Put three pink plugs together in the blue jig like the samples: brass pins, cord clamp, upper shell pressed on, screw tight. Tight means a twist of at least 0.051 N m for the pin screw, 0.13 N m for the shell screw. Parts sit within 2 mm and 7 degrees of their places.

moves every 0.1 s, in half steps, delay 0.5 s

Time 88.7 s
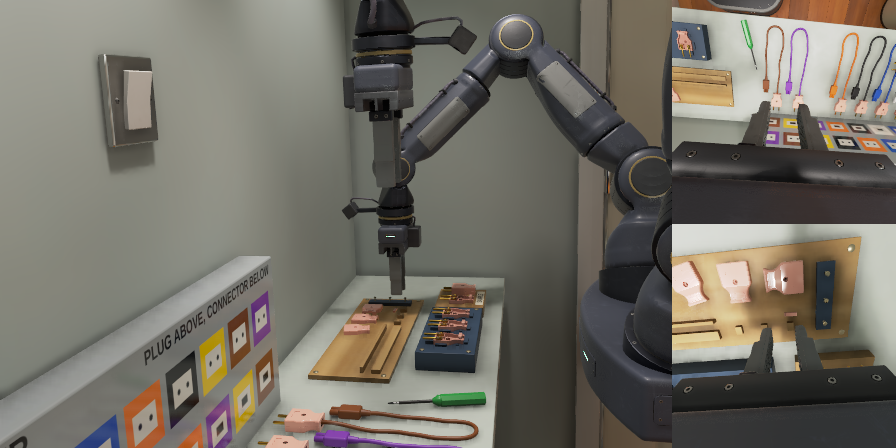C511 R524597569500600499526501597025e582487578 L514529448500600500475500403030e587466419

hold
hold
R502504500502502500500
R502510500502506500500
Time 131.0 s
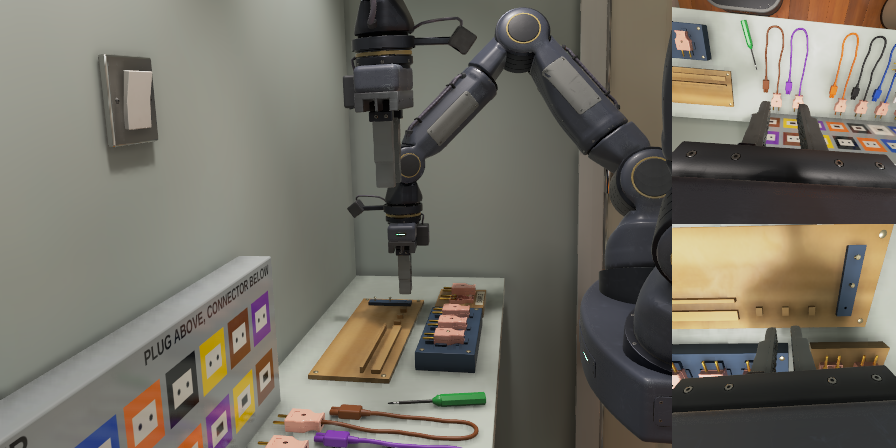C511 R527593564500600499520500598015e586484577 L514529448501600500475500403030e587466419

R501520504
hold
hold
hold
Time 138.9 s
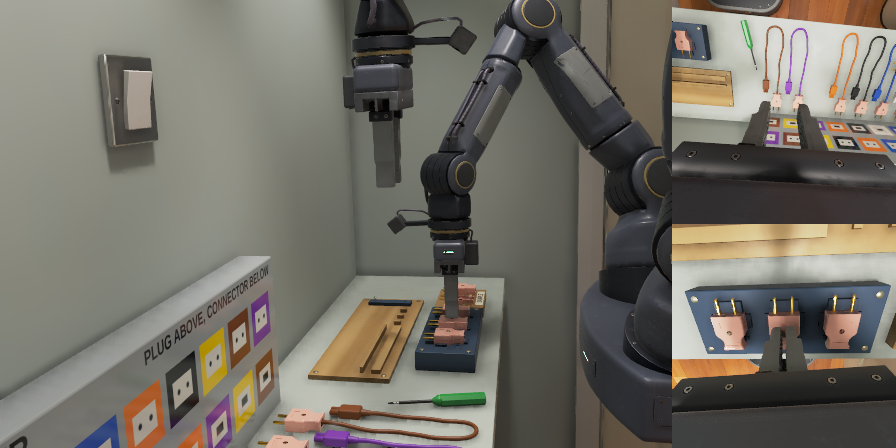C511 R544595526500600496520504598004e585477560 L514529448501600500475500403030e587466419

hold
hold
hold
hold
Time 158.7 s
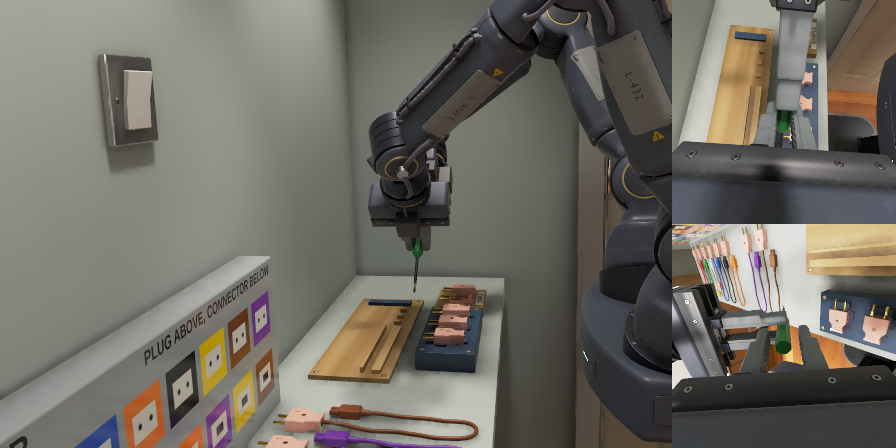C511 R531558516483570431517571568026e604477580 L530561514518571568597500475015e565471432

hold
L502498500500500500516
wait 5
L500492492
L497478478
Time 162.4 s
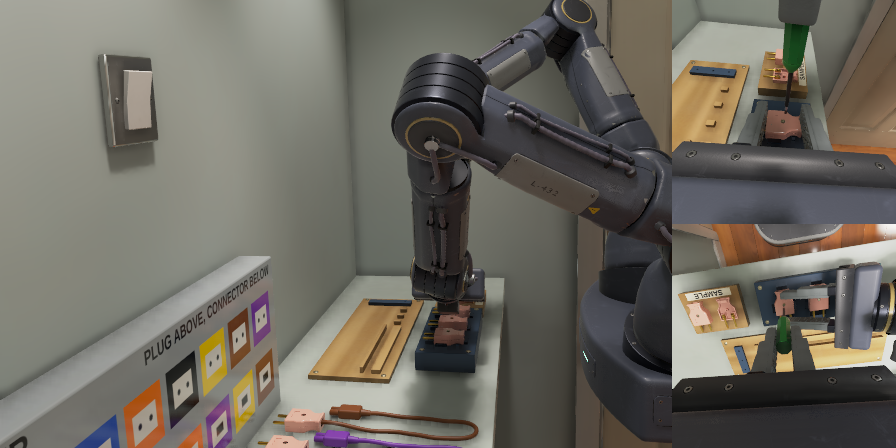C511 R548566542500600500474500404015e608477583 L548590543523540589597500475037e528508439

R502506498500506500500 L500502500500500500476
R502514498500510500500 L500504500
R502514498 L500504500
R502510498 L502502500
hold
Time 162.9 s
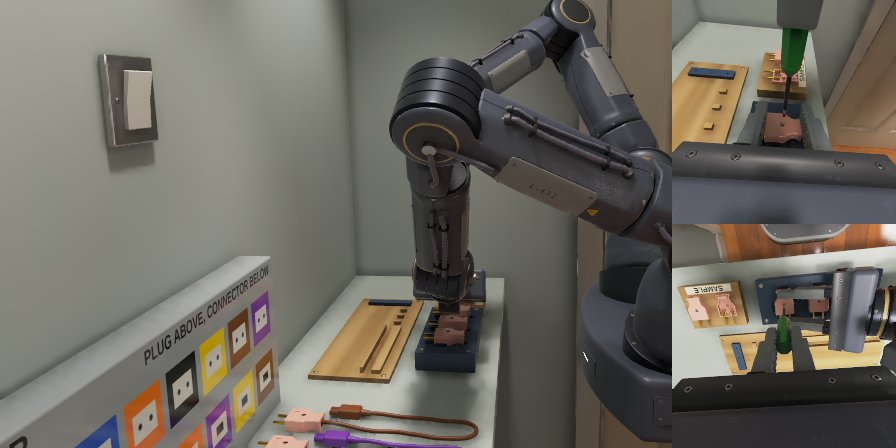C511 R548566542500600500475500403015e608477583 L549590543523540589597500475037e528508439

R502502500
R502500500500502502500
L502500498502500500494
hold
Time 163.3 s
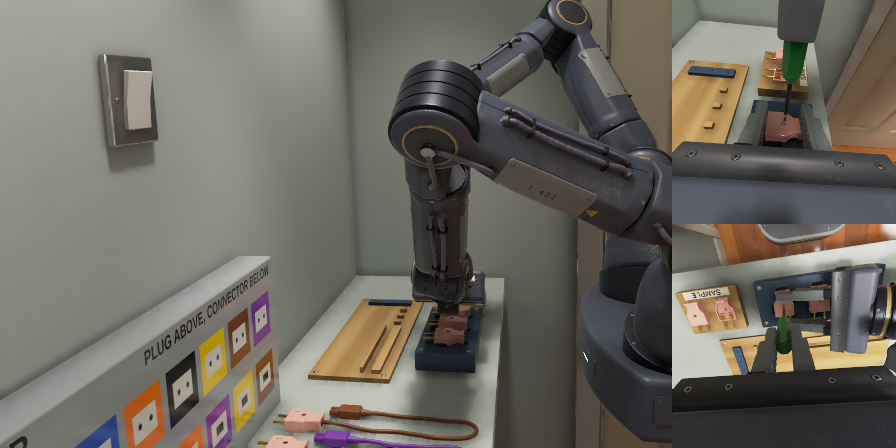C511 R548569542500600500470500404015e606478583 L548591543523540589597500475021e528509439

hold
hold
hold
R502502500 L502502500
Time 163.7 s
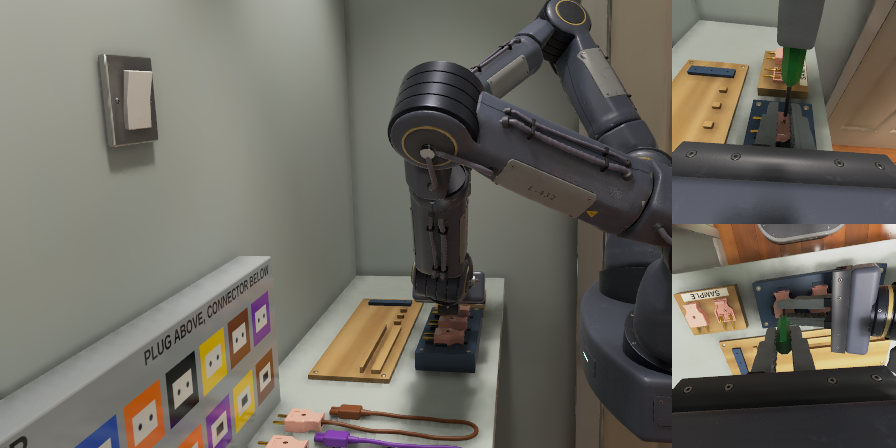C511 R548569542499600501469500405015e606478583 L548591543523540589597500475004e528510439

hold
R502502502 L502500502
hold
R505502503 L503500503
hold
R503502503 L503500503
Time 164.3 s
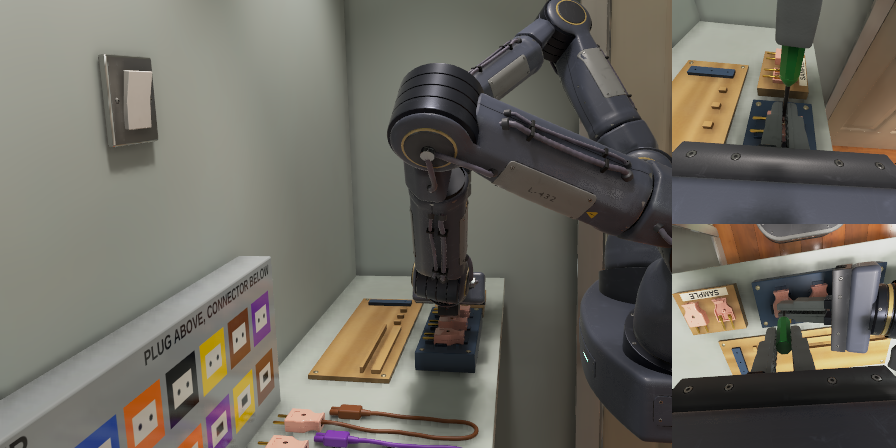C511 R548570542499600500470500405015e606478583 L548591543523539589597500475004e528510439

R503502503 L503502503
R503502503
hold
R502504500502502500500
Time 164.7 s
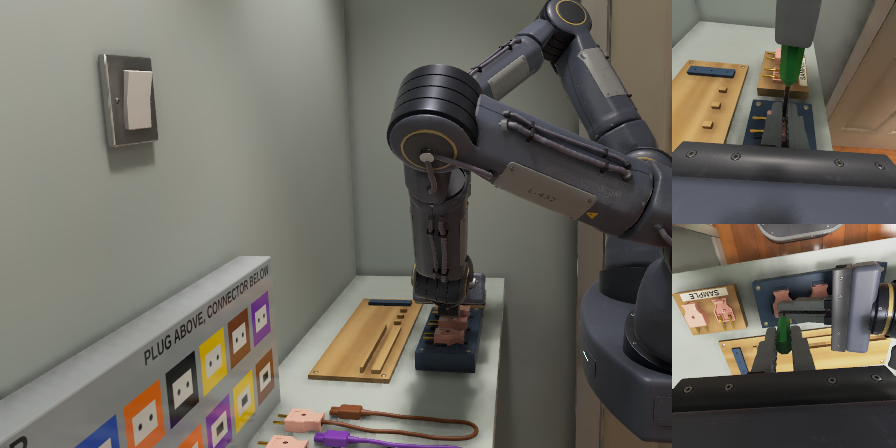C511 R548570542499600500470500405015e606478583 L548591544523539589597500475004e527510439

R502504498502506500500 L500502500
R502504498500510500500 L500502498
R502504498500520500500
R502504498500532500500
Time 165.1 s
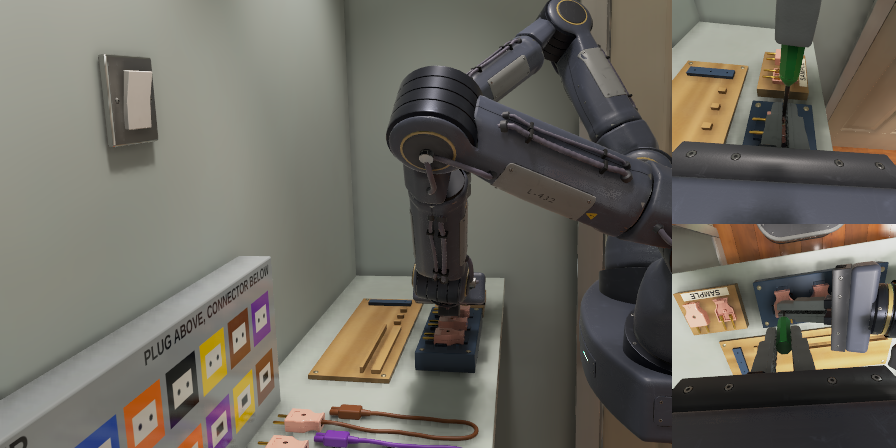C511 R548570542499600500470500405015e607478584 L549591544523539589597500475004e527511440

R502504498500530498500
R502504500498516500500 L502500498
R504504499498506500500
hold
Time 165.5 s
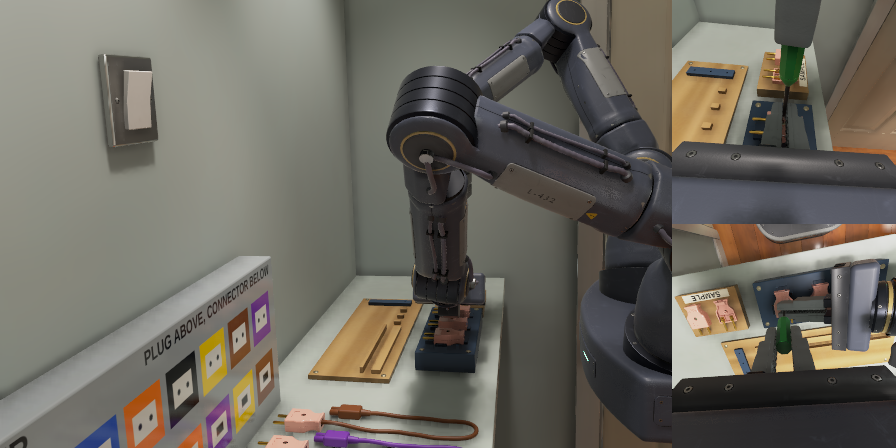C511 R548570542499600501465500407015e606478583 L548591544523539589597500475004e527511440

hold
L500500498498500500510
hold
L502502498
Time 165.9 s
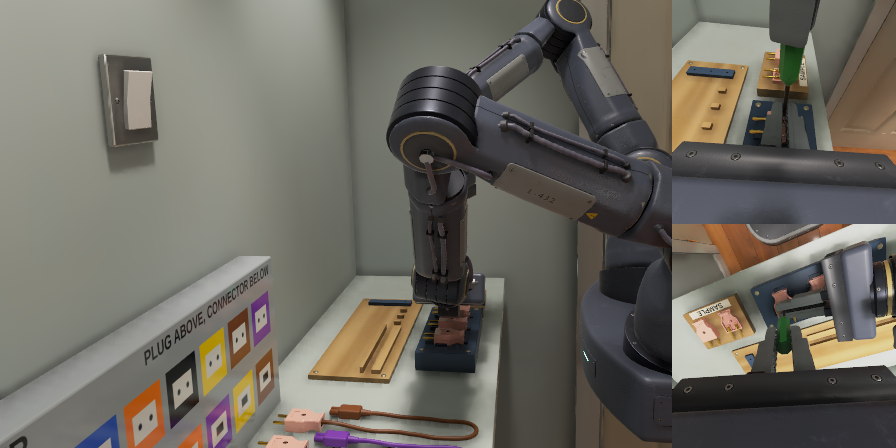C511 R548570542499600501450500413015e606477582 L548592544523539589597500475004e527511439

hold
L502498500
hold
L502498500
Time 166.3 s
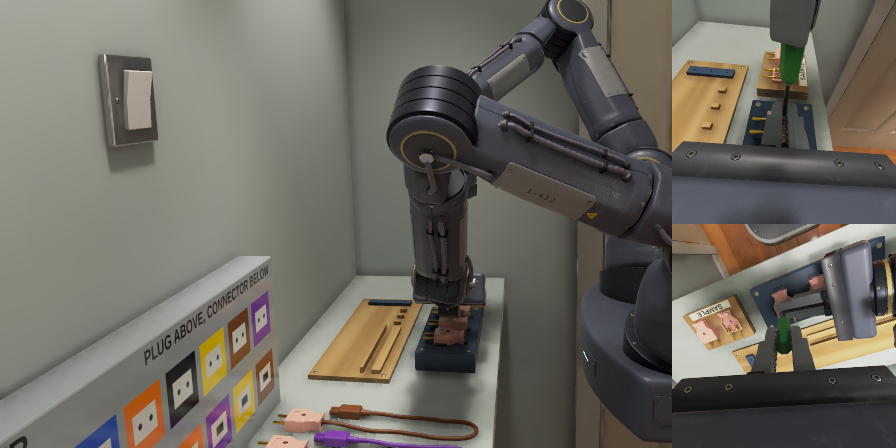C511 R548570542499600501450500414015e606477582 L548592544523540589597500475004e528510440

L502502500
L502504500
L502506500
L502506500
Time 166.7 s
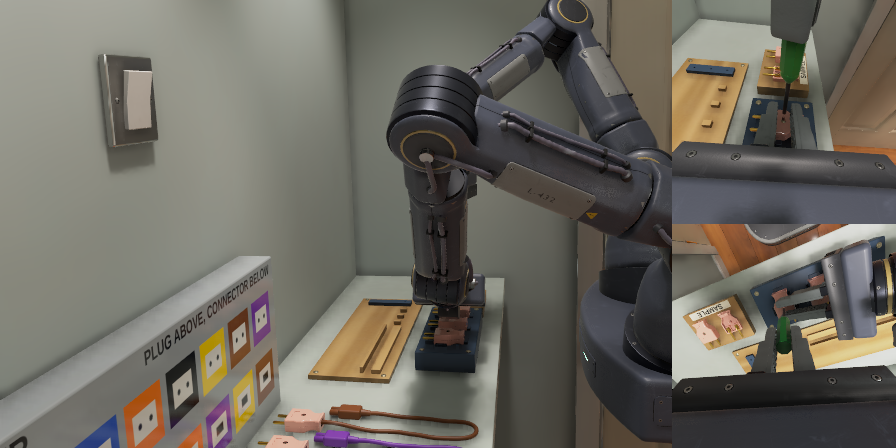C511 R548570542499600501450500414015e606477582 L548592543523540589597500475014e528510440

L502504500
L502502500
R502502498500496498500
R502500498
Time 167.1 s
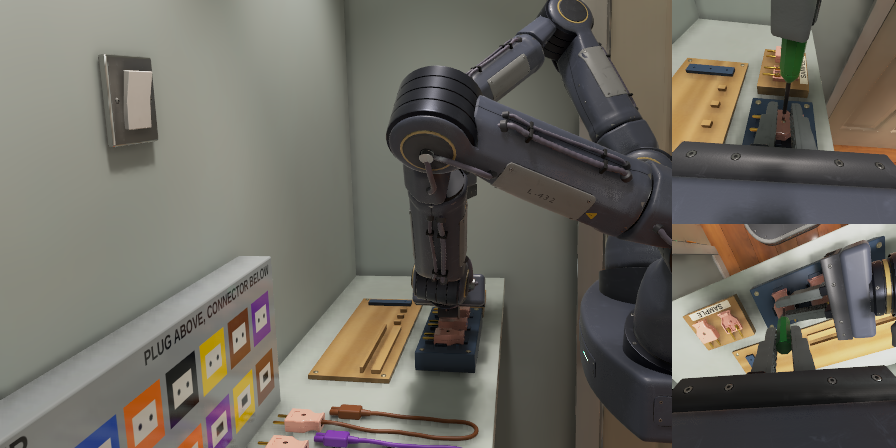C511 R548570542499600501450500414015e606477582 L548593544523540589597500475014e527511440

R504498499500496500500
R504496499500494500500
R502492500500494500500 L502502498
R500490498500492500500 L502500498500500500522
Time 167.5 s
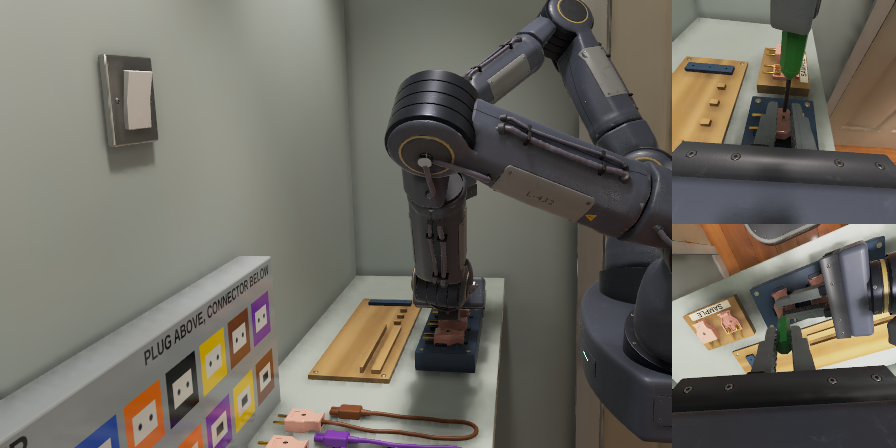C511 R548570542499600501450500413015e606477582 L548593544523540589597500475014e527512440

R502488498500488500500 L502496500
R502488500500484500500 L502488500
R502490500500484500500 L502480500
R502492500500486500500 L502482500
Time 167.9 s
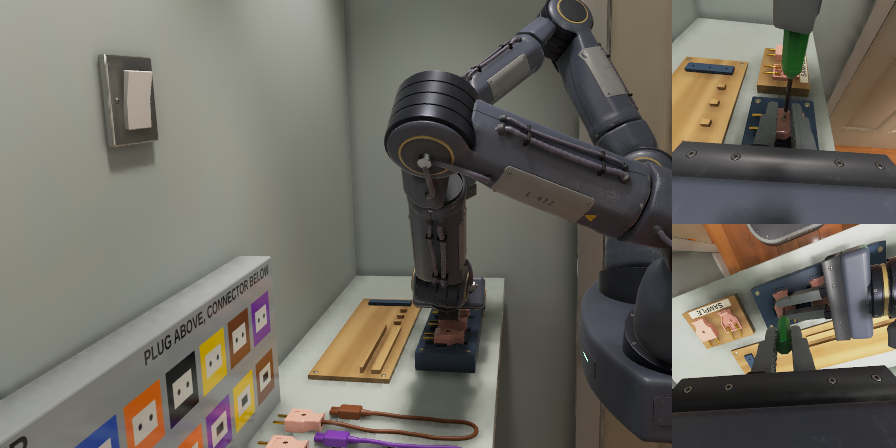C511 R548569542500600501453501411015e606477582 L548593544523540589597500475014e527512440

R502492500500488502500 L502488500
hold
R502498500500496500500
hold
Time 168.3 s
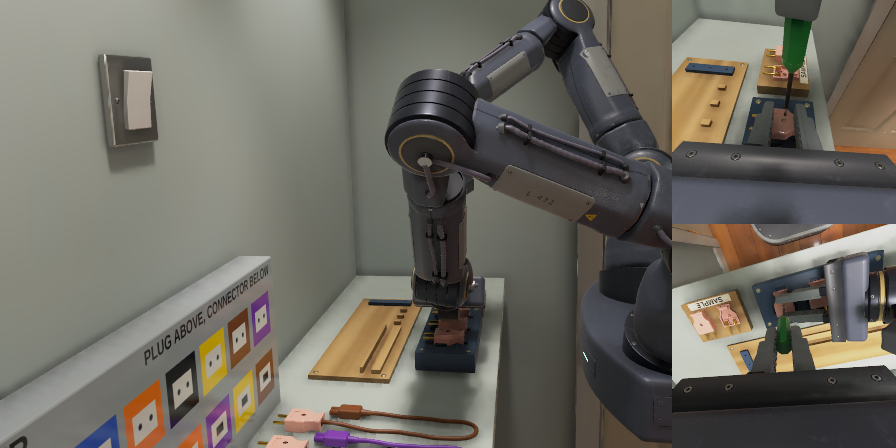C511 R548567542500600501462501408015e607477582 L548592544523540589597500475036e528510439

hold
hold
hold
R502506500 L504502499500500500476
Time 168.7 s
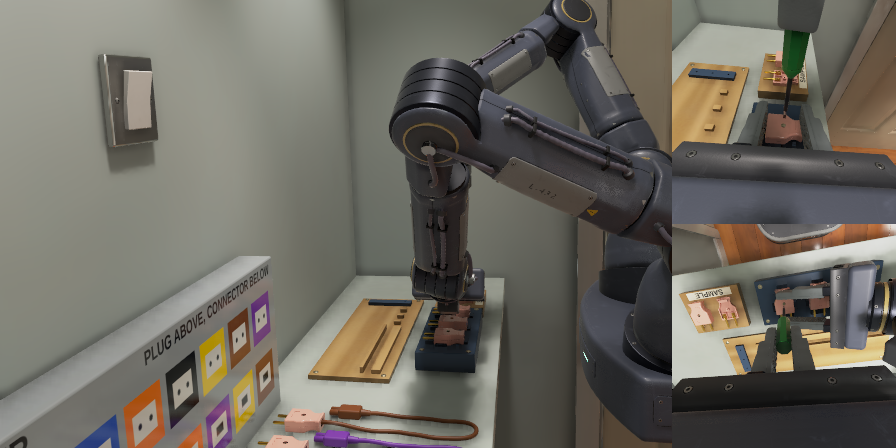C511 R548566542499600501468500405015e608477582 L548590544523540589597500475036e528509439

R502512500500498502500 L504506501
R502514500 L502506502
R504512499500498500500 L502504502
hold
hold
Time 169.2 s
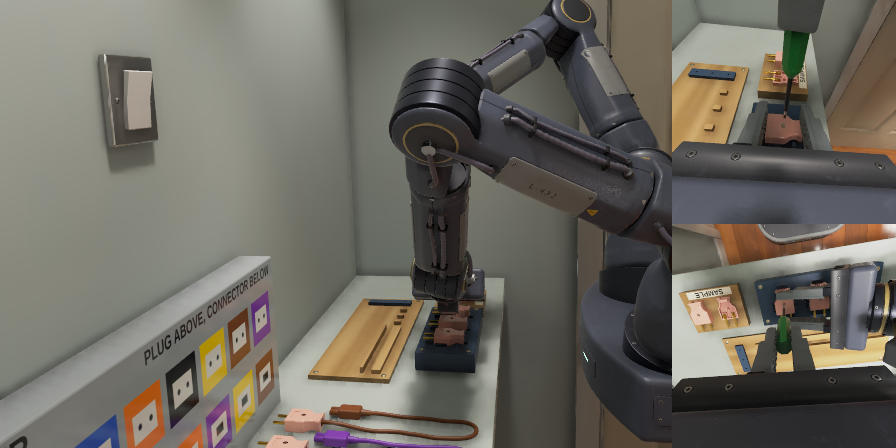C511 R548567542500600501469500405015e608477583 L548590544523540589597500475036e528509439

hold
L502498498500500500494
hold
hold
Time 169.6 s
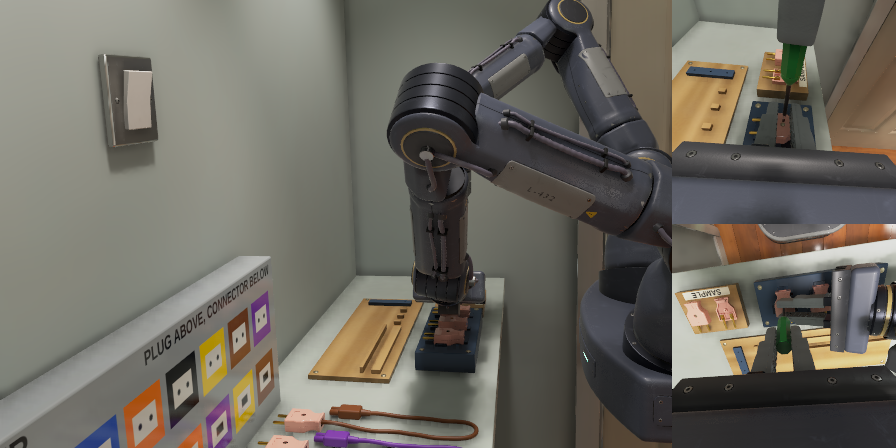C511 R548569542499600501470500404015e607477583 L549591544523540589597500475012e528510440

hold
R502500500 L502500500
R502504500 L502502500
R502506500 L502502498
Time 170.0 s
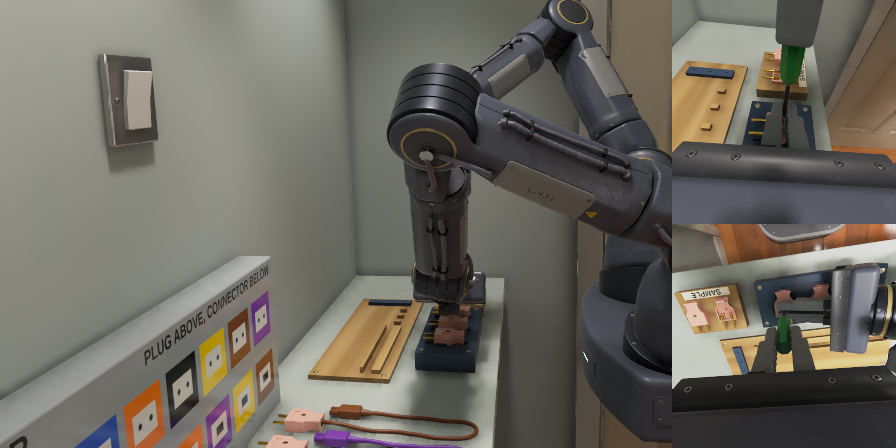C511 R548569542499600501470500404015e607477583 L549591544523540589597500475004e528510440

R502504498
R501502496 L499498496
hold
R501502496e493506508 L499500496
L501498496
R501502496 L501498494
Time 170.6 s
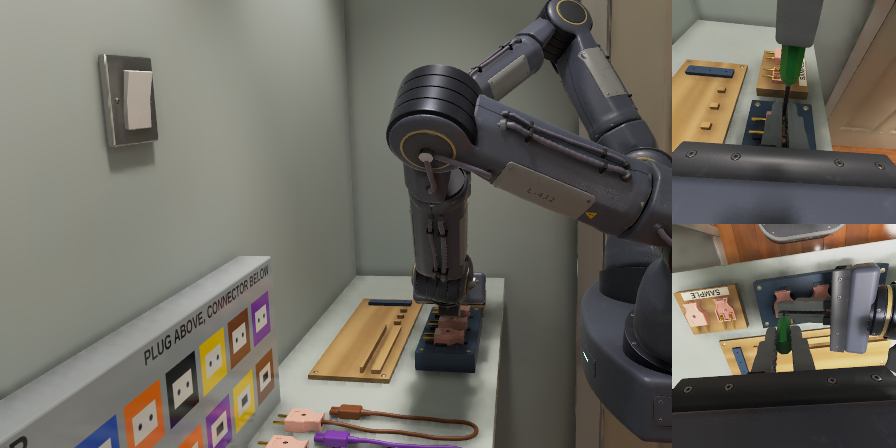C511 R548570542499600501470500404015e606478583 L549592544523540589597500475004e527510440

R501502496
hold
R502504500498502500500 L502500498
R502504502498506500500
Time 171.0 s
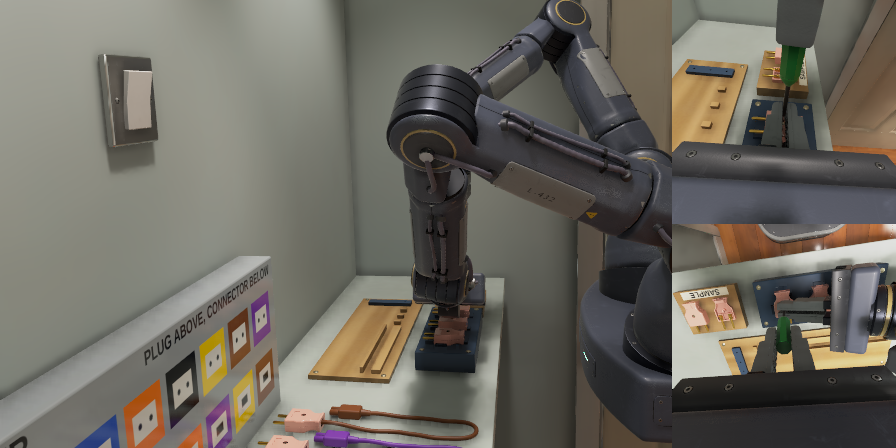C511 R548570542499600501470501404015e605478584 L548592544523540589597500475004e527510440

R502504502498512500500 L502500500
R502504500500520500500
R502504500500532500500
R502504500500530500500
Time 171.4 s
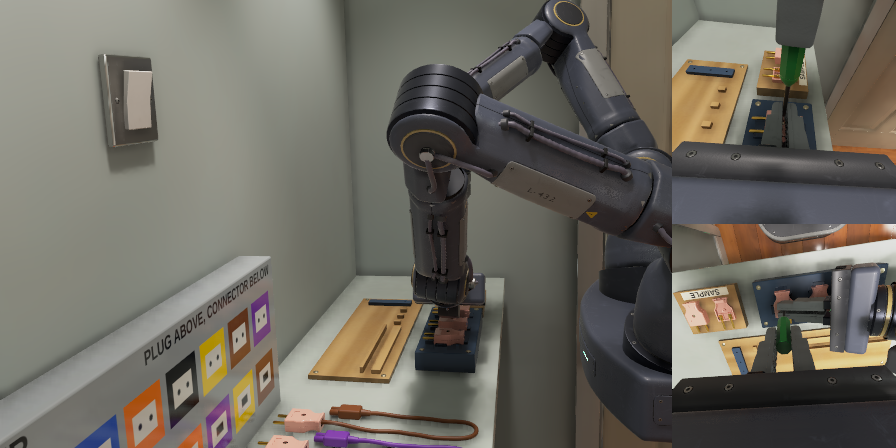C511 R548570542499600501470501404015e605478584 L548592544523540589597500475004e527510440

R502504500500518500500
hold
L502498500
hold
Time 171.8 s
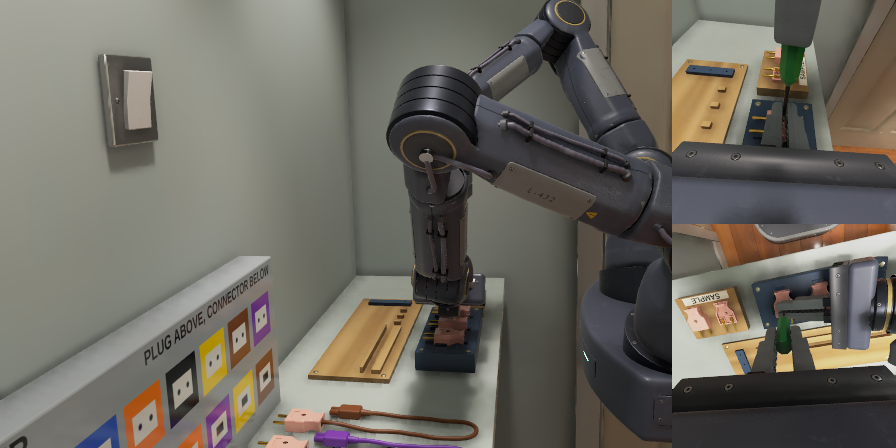C511 R548570542499600501460501408015e606478583 L548592544523540589597500475004e527510440

R504504499500526500500
R504504499500572500500
R502504500500606500500
R502504500500616500500
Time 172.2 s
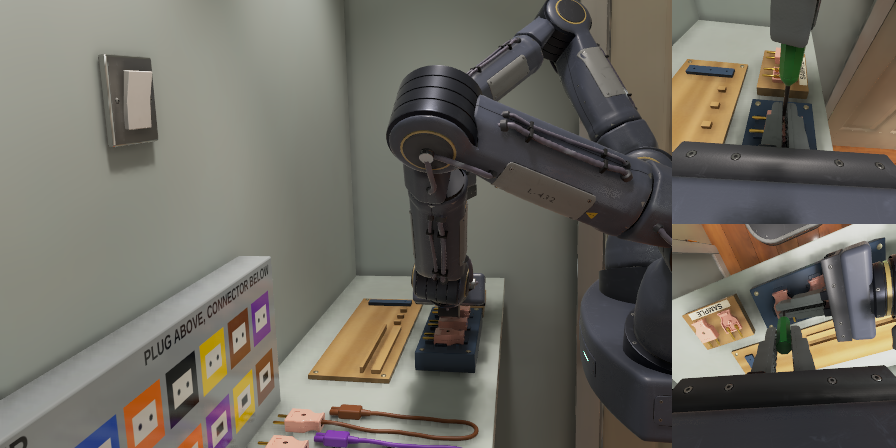C511 R548570542500600501451501413015e606477583 L548592544523540589597500475004e527510440

R502504500500620500500
R502504498500620500500
R502504498498618500500
R502504500498618500500
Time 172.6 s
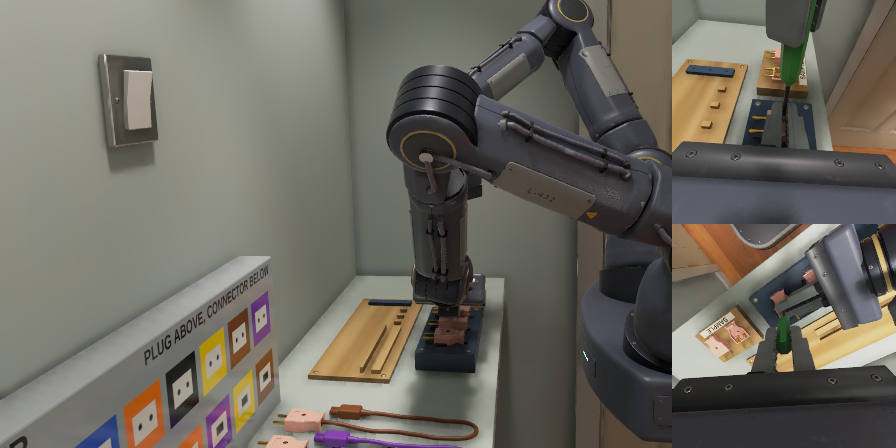C511 R548570542500600501419500441015e606476580 L548592544523540589597500475004e527510440

R502504500498618500500
R502504498500620500500
R502504498500618500500
R502504498498618500500
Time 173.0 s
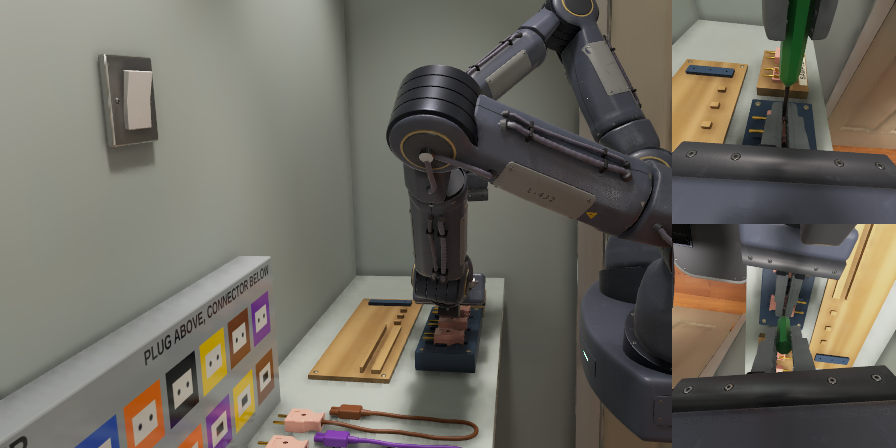C511 R548570542501600501403500523015e607473576 L548592544523540589597500475004e527510440

R502504500498618500500e501496494
R502504500498618500500
R502504500498620500500
R502504498500616500500
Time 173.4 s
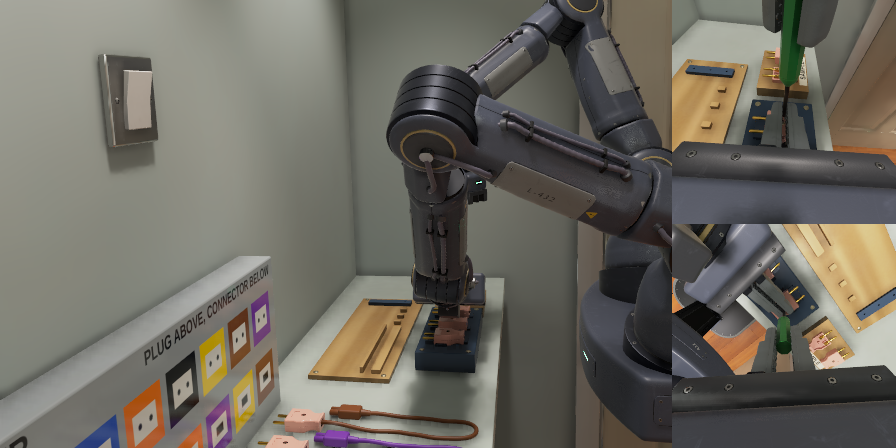C511 R548570542501600501454500589015e608471572 L548592544523540589597500475004e527510440

R502504498500618500500
R502504500498618502500
R502504500498620502500
R502504500500618500500
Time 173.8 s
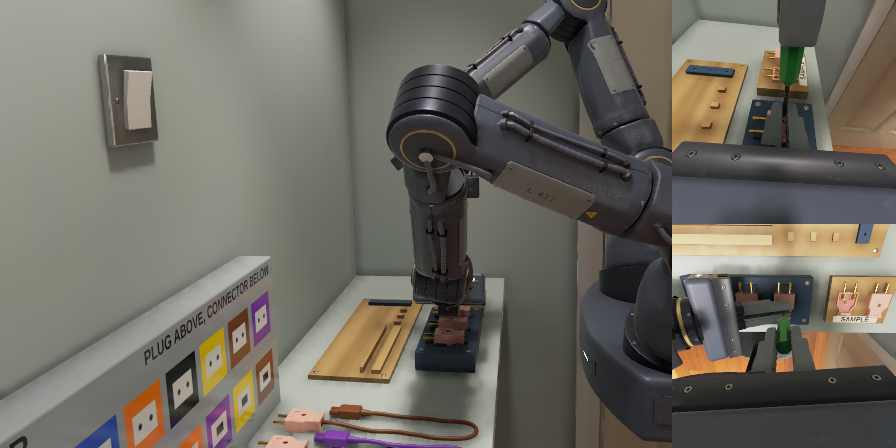C511 R548570542501600499536500593015e608470570 L548592544523540589597500475004e527510440

R500504500500618500500
R502504500500618500500
R502504500500620502500
R502504500500618502500
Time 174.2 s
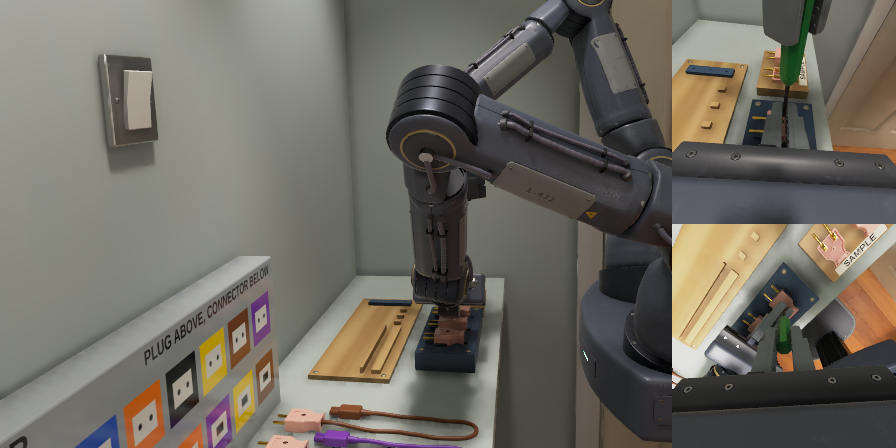C511 R548570542500600499594500535015e609468566 L549592544523540589597500475004e527510440

R502504500500600500500
R502504500500568500500
R502504500500546500500
R502504500500540502500
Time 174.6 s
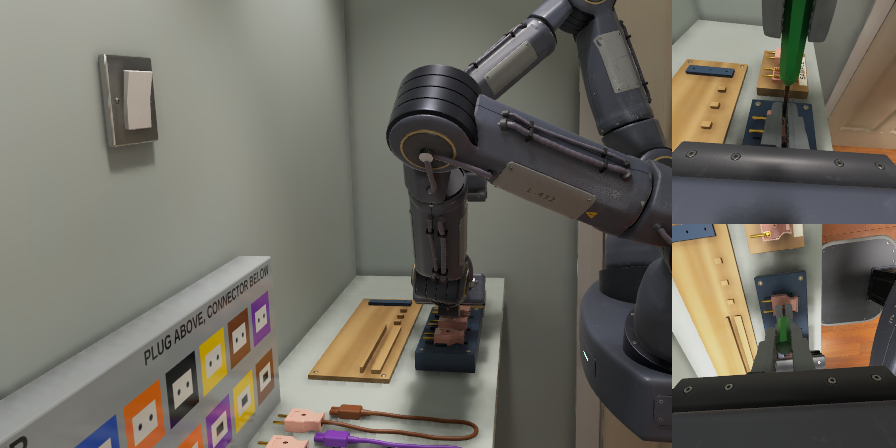C511 R548570542499600499588500452015e610467563 L549592544523540589597500475004e527510440

R502504500500538500500e498492466
R502504500500536500500e500488436
R502504498502536500500e499488420
R504504499502542500500e498490408
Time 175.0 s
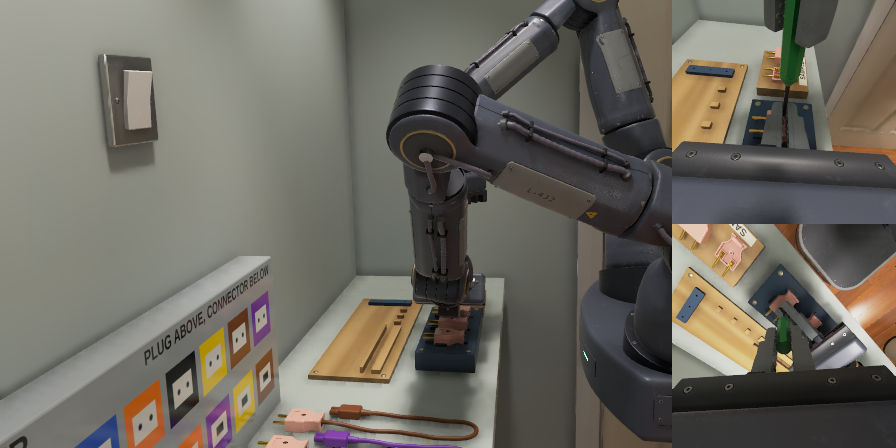C511 R548570542499600499551500414015e610466561 L549592544523540589597500475004e527510440

R504504499500550500500e494494391
R504504499500554500500e492502381
R504504499502554500500e487514378
R502504500502546500500e487520396
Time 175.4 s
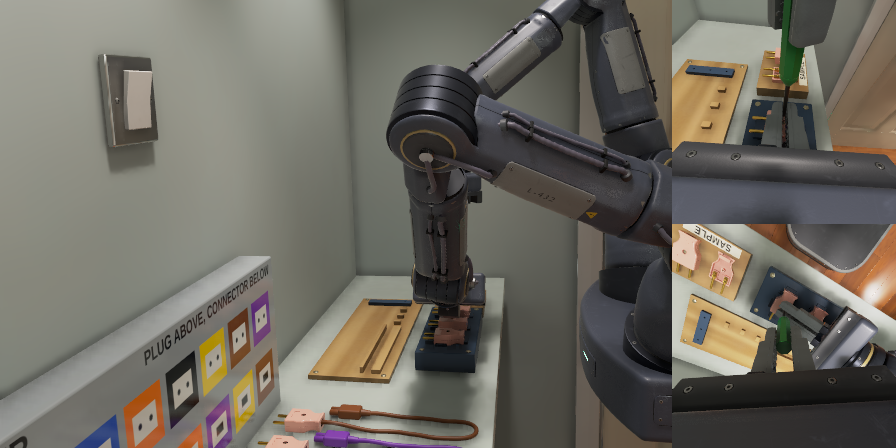C511 R548570542499600500527500404015e611464551 L549592544523540589597500475004e527510440

R502504500502526500500
hold
hold
R502504500500490500500e493504487 L502500500
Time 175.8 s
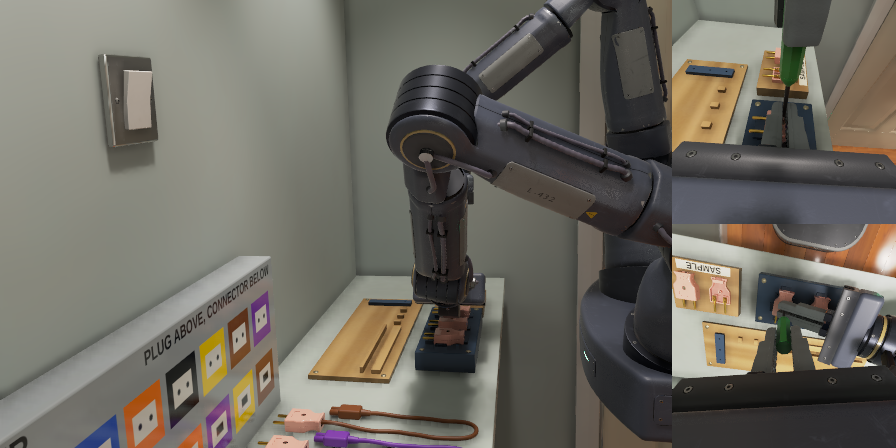C511 R548570542499600500491499400015e610464528 L549592544523540589597500475004e527510440

R502504500500482500510e494504481 L502502500
R502504500500486500509
hold
hold
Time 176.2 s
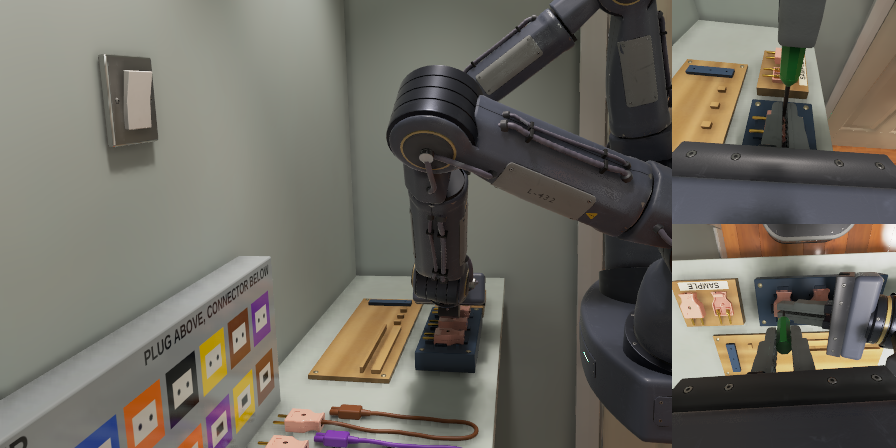C511 R548570542499600500480500402015e609466522 L549592544523540589597500475004e527510440

hold
hold
R502498500500492500500e501500494
R502496500500454500500e500500502
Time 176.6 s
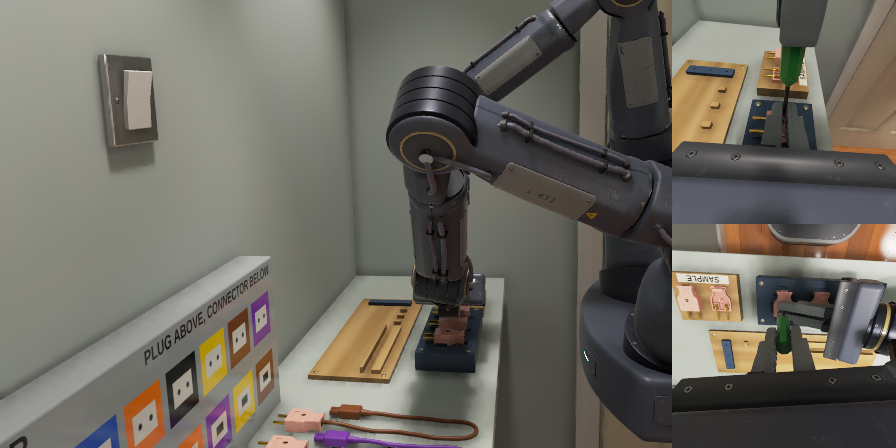C511 R548570542499600500488500401022e609466520 L548592544523539589597500475004e527511440

R502494500500412500500
R502494500500390498500
R500498502500386500500
R500498502500384500500e503490569
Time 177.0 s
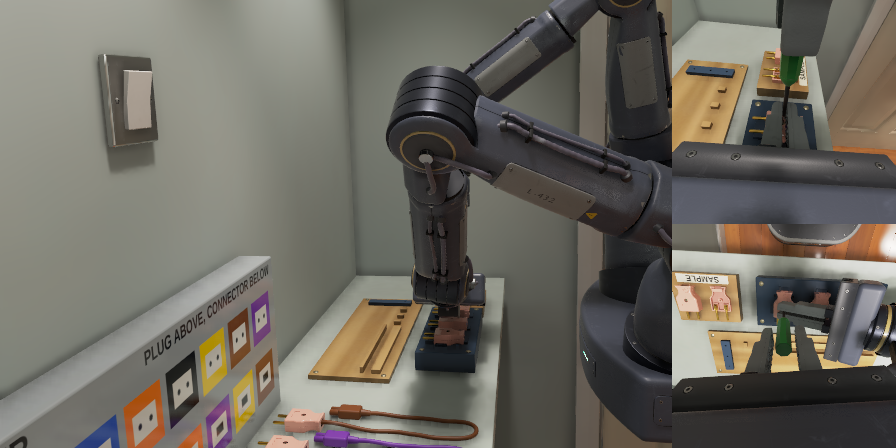C511 R548571542499600500491500400024e609467519 L548592544523539589597500475004e527511440

R502498500500386500500
R502498500500384500500
R502500500500386500500
R502500500500384500500
